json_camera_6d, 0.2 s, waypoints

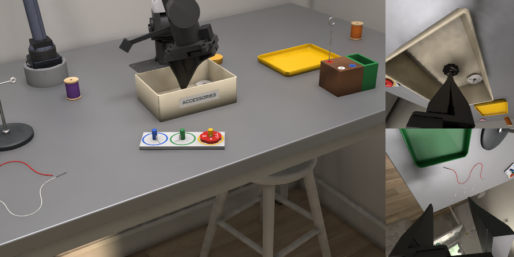R -489 6 815, 58 78 25, 69 -63 36, 75. L -22 -96 1118, 28 85 44, 23 -51 83, 0. Camera 486, -4 -88 -47
{"right": {"position": [-0.489, 0.006, 0.815], "rotation": [-0.439, 0.038, 0.898, 0.687, -0.629, 0.363], "gripper": 0.075}, "left": {"position": [-0.022, -0.096, 1.118], "rotation": [-0.931, 0.136, 0.339, 0.229, -0.506, 0.832], "gripper": 0.000}}

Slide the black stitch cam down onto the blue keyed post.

{"right": {"position": [-0.489, 0.006, 0.815], "rotation": [-0.439, 0.038, 0.898, 0.687, -0.629, 0.363], "gripper": 0.075}, "left": {"position": [-0.014, -0.096, 1.118], "rotation": [-0.934, 0.222, 0.279, 0.135, -0.505, 0.852], "gripper": 0.000}}
